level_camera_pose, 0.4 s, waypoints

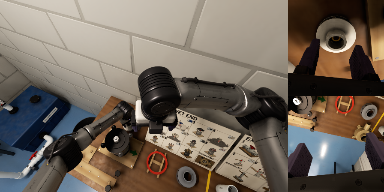R 28 386 149, 0 100 0, 100 0 2, 94. L -102 810 328, 0 100 0, -82 0 -58, 54. Base. Camera 876, 0 84 54, 100 0 0
R507597287500600500600500502094 L474702332500600500418500442054 B500500500

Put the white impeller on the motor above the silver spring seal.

L474712332500600500419500442054
